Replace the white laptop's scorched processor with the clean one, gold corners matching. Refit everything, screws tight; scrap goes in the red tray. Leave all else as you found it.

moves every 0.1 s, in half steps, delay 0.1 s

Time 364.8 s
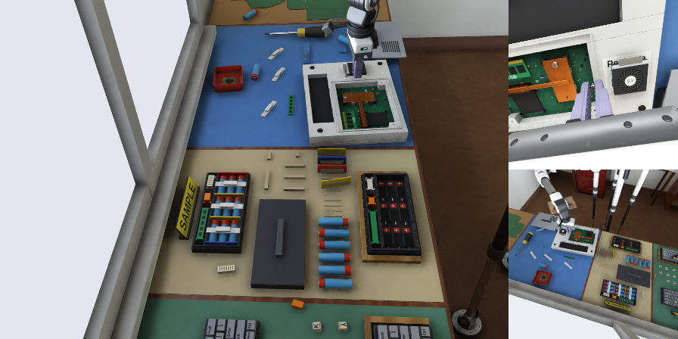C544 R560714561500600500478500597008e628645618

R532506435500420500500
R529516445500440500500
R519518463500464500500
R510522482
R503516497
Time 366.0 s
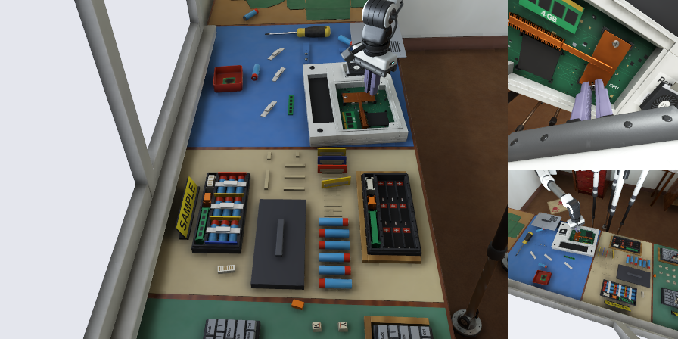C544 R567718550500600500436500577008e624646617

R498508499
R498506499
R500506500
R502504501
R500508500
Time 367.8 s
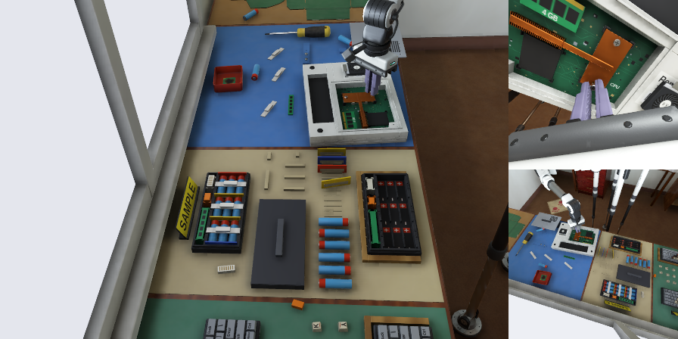C544 R567718549500600500436500577008e624646617

R503506503
R498508499
R497506497
R498504499
R500506500
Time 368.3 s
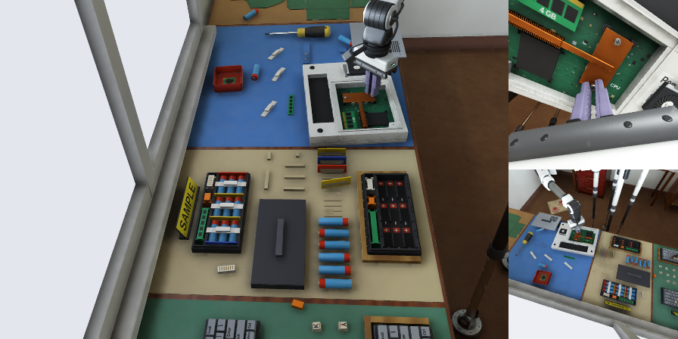C544 R567720549500600500436500577008e624647617

R502508501
hold
hold
hold
R500504500501508498500
R502504501500550497500e501518498
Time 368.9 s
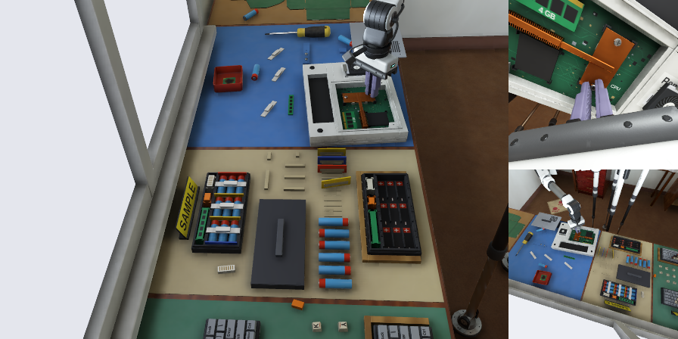C544 R567720549499600500437500577008e624647617

R502504501498596499500
R502504501499624502500
R500504500500630500500
R501504498498632499500e504532498
R501502498498632499500
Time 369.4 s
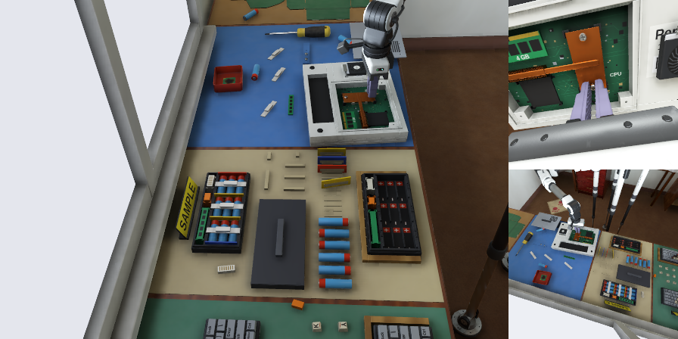C544 R567720550500600500518500598008e625653617

R503500500500630500500
R503498500500630500500e507530498
R503498500498630499500
R503498500497630500500e510538495
R503498500499630502500
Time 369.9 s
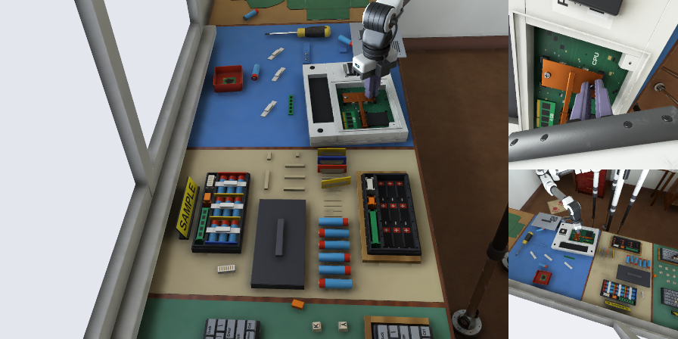C544 R567721550500600500596500527008e627661616

R503498500500632500500e509542492
R503498500498630499500
R503498500498630499500
R503498500498630499500
R503498500500632500500e501508498
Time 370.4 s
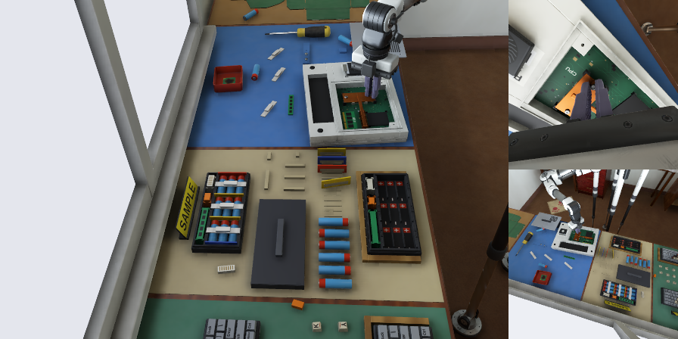C544 R566721549500600500567500425008e629671614

R503498500500630500500
R503498500500630500500e499494502
R503498500498630499500e500500500
R503498500498630499500e500502500
R503498500498630499500e500500500
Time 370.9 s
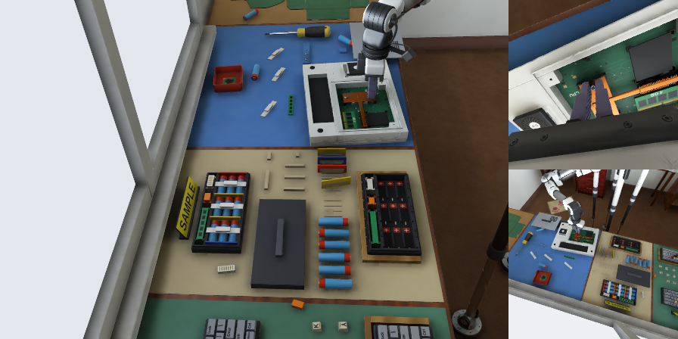C544 R566721549500600500462500408008e629671614

R503498500498630499500
R503498500498630499500e499486504
R503498500498630499500
R504498501501630498500
R504498501501624498500
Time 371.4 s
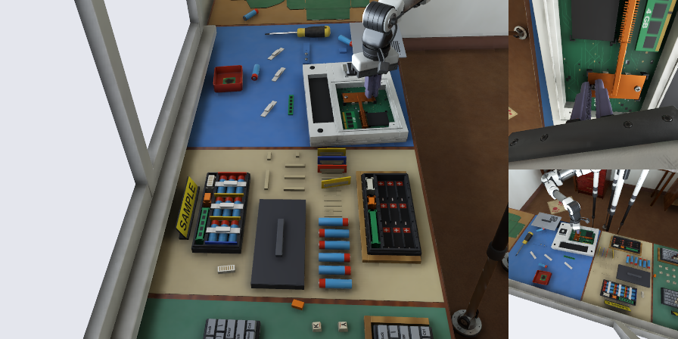C544 R566721549500600500400500494008e629672613

R504498501498582499500
R504498501498534499500
hold
R504498501501500498500
hold
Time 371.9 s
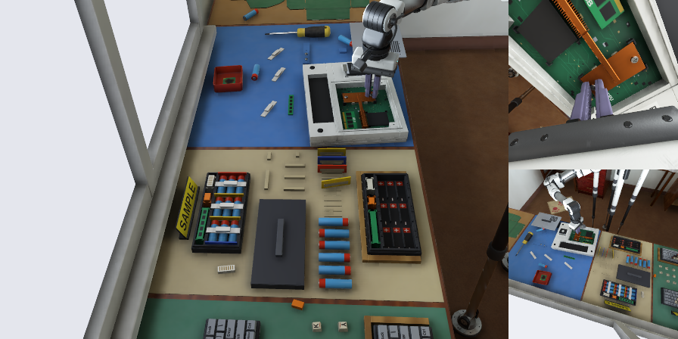C544 R566721549499600499408500540008e630676612

hold
R500500500500500500500
hold
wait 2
R502500501500498500510
R500500500500498500505
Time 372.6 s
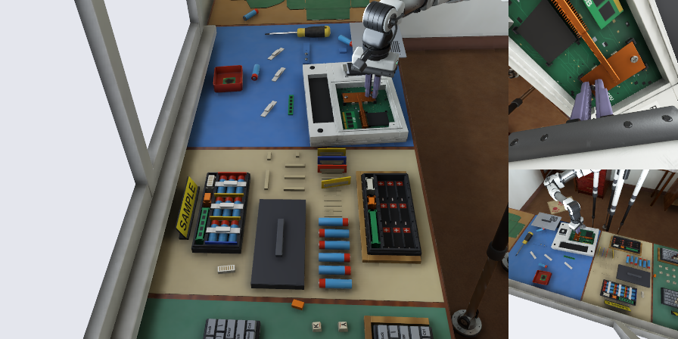C544 R566721549499600500409499541008e630676612

hold
hold
hold
hold
R502498501501482498500
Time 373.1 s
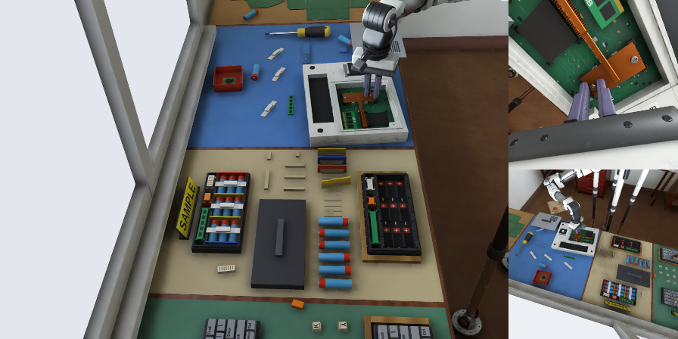C544 R566721549499600500408499540013e630676612

R502498501501436498500
R503498500501392498500
R502498501500372500500
R500498500500370500500e494462510
R500500500500370500500
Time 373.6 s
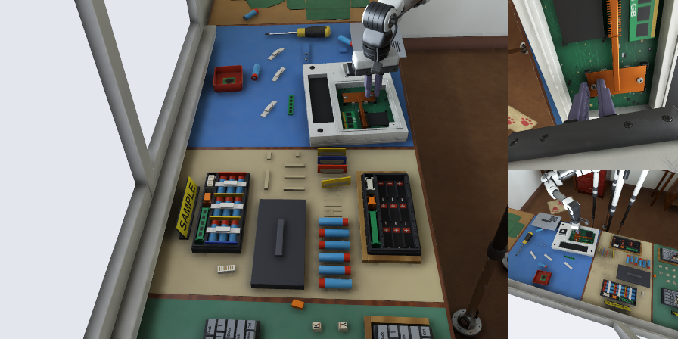C544 R567721550500600500405500470013e628667615

R501500498500370500500
R500500500500370500500
R499498502500370500500e495466506
R500500500500370500500
R500500500500370500500
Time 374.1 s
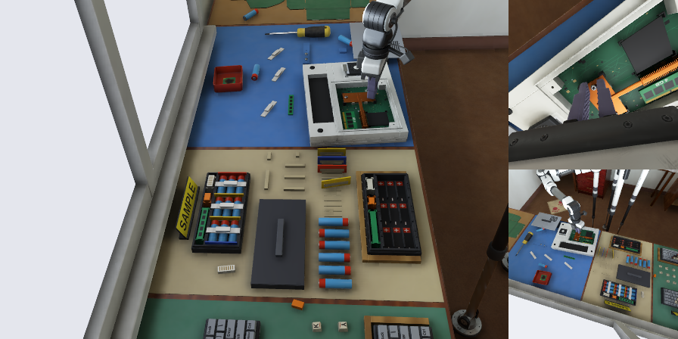C544 R567721550501600500485500401013e626658616

R498500499500370500500e495472503
R500500500500370500500
R500500500500370500500
R500498500502370501500
R498498499500370500500e494478500
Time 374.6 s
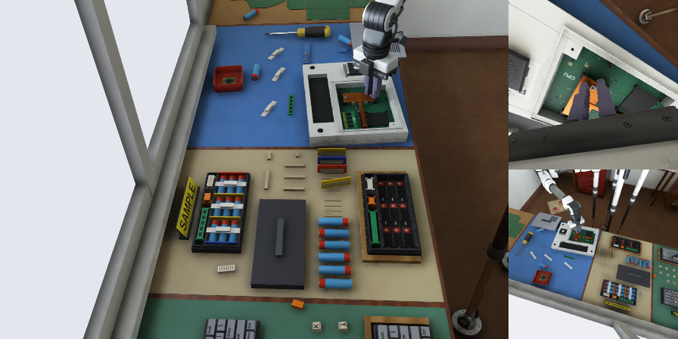C544 R567721550500600500582500443013e625650617

R500500500500370500500
R500500500500370500500
R500498500500368500500
R500500500500370500500e497478500
R500500500500370500500
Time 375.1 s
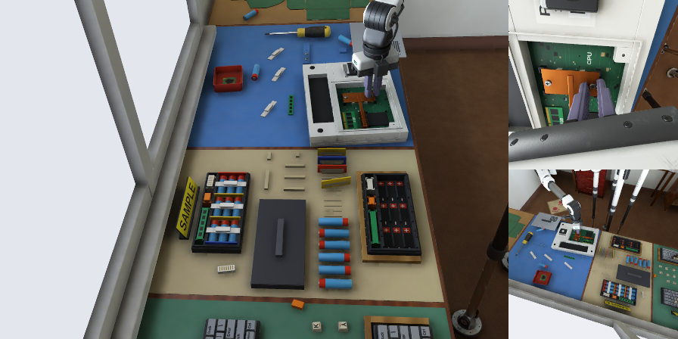C544 R567720549500600500587500549013e623644617

R500500500500370500500
R500498500503370500500e494482498
R500500500503370500500
R500500500500370500500
R497498500500370500500
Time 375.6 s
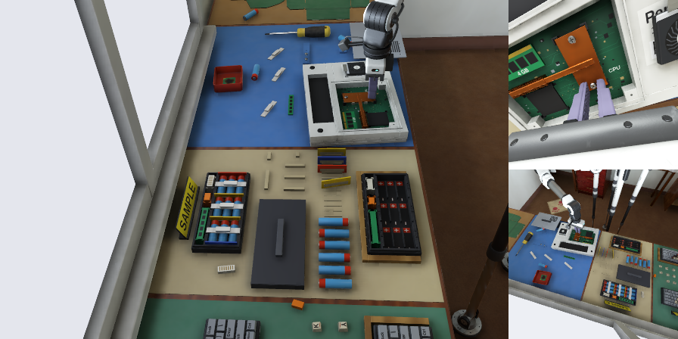C544 R567721550500600500495500600013e622640616

R500500500500388500500
R500500500500432500500
hold
hold
hold
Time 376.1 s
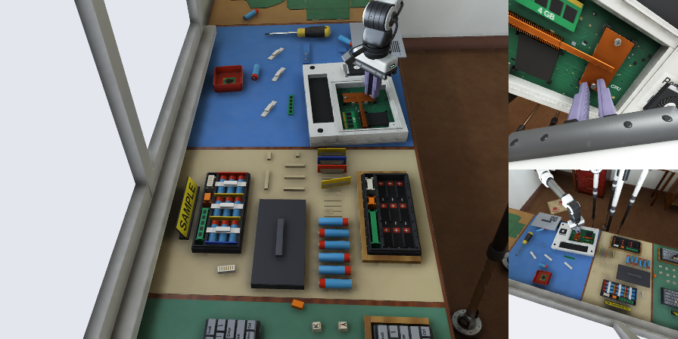C544 R567720550500600500437500578013e622638616

R500500500502500501487
hold
hold
hold
hold
hold
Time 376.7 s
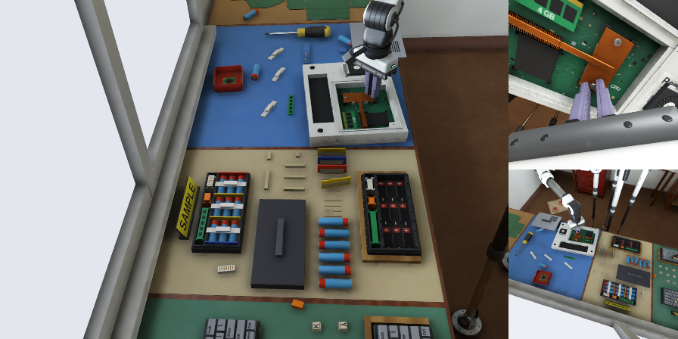C544 R567720550500600500437499578008e622638616

R501500498498520499500
R501500498498564499500
R500500500498606499500
R500500500498626499500
R500500500498630499500
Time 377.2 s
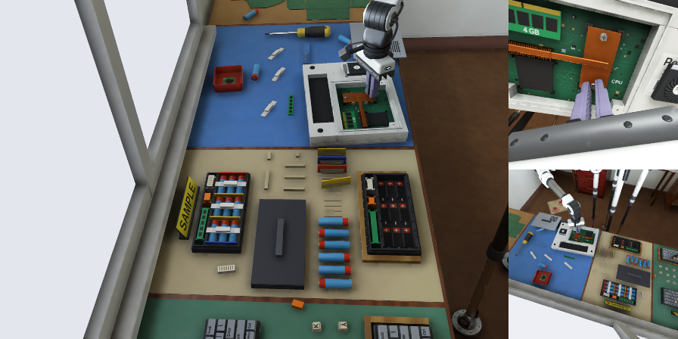C544 R567720550500600500481500598008e622639616

R500500500500630500500
R500500500500630500500
R500500500499630502500
R500502500499632502500e506528505
R500502500499630502500
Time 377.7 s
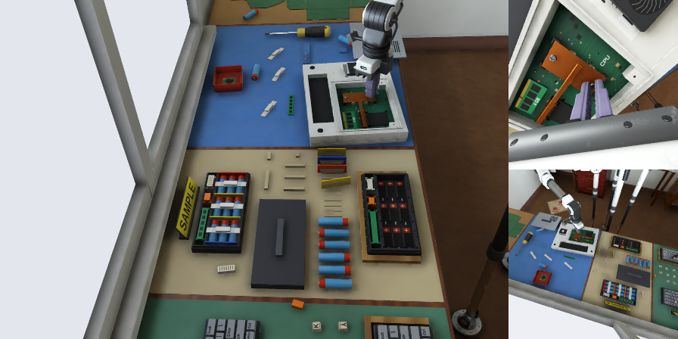C544 R567720550500600500580500560008e623642616

R500500500500630500500
R502500501498630499500
R502500501498630499500
R502502501499630502500
R502502501500630500500
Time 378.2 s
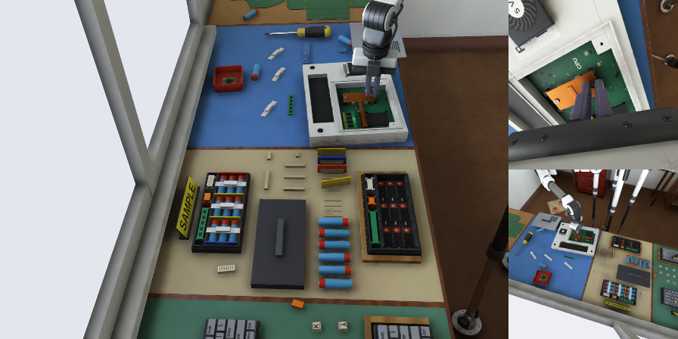C544 R567720550500600500589500455008e624647617

R502502501500632500500e504526501
R502502501498632499500
R502502501498630499500
R503502500498630499500
R503502500500630500500e504528498
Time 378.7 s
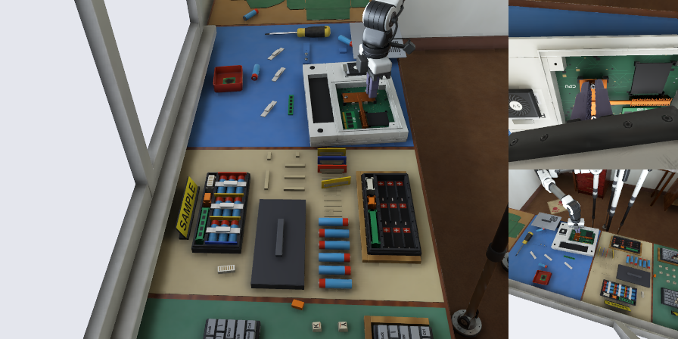C544 R567720550500600500499500400008e625653617

R503502500500630500500
R503502500498630499500
R503502500498630499500
R503502500498630499500e507534495
R503502500498630499500
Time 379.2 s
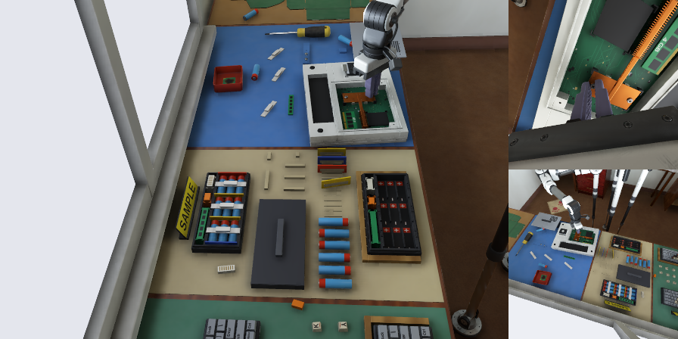C544 R567720550499600500410500457008e626660616

R503502500498630499500
R503502500498612499500
R503502500498566499500
R503502500498524499500
hold
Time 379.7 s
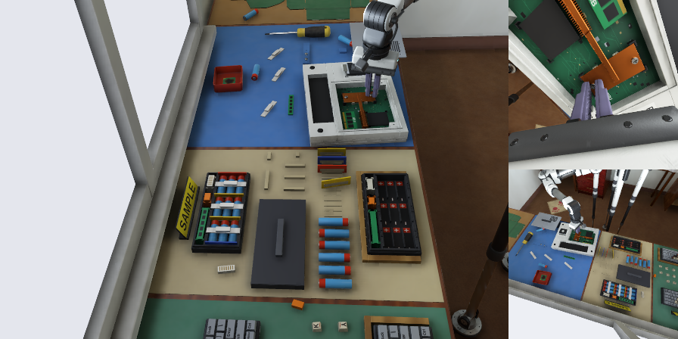C544 R567720550499600500408499539008e628666615

hold
R500500500500500500500
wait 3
R500500500500498500510
R500500500500500500505
R500500500500500500500
